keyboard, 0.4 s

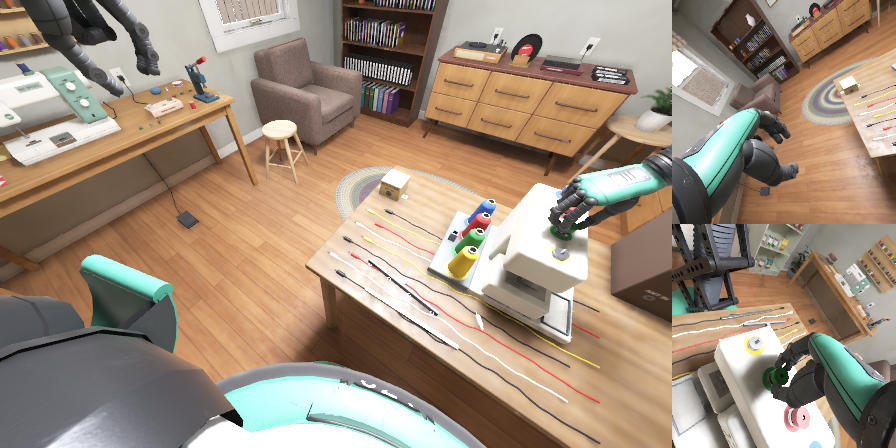R 496 377 303, 0 100 0, -100 0 7, 25, tips 15 24 124, 24 62 126, 6 66 125, -10 40 66, -21 39 59. L -272 96 338, 5 99 13, -34 13 -93, 40, tips 15 -19 125, 24 -74 126, 6 -74 125, -10 -40 66, -21 -40 59. Base. Head 20 48. Camera 644, -1 77 64, 100 1 0

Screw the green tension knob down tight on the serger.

R> d1 w1 e42 j1 x18 thumb 1 11 -3 index 0 -7 -2 middle 0 -5 -2 ring 0 0 -4 little 0 1 -4
